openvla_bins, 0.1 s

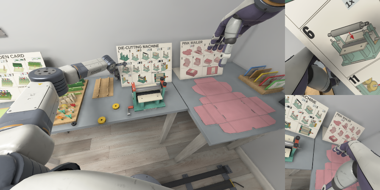R 232 -129 311, 0 69 72, 23 -71 67, 96, tips 15 -12 123, 21 106 124, 4 106 125, -13 107 122, -28 104 102. L -216 -147 842, 0 69 73, 14 72 -68, 17, tips 15 -29 124, 24 -61 125, 6 -61 126, -9 -40 60, -21 -39 54. Base. Camera 541, 0 -69 -72

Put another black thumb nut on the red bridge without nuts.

128 128 128 128 128 128 255 128 128 128 128 128 128 128 128 128 128 128 128 128 128 128 125 126 110 128 134 134 5 128 128 128 128 128 128 128 128 128 127 127 127 128 127 126 128 128 128
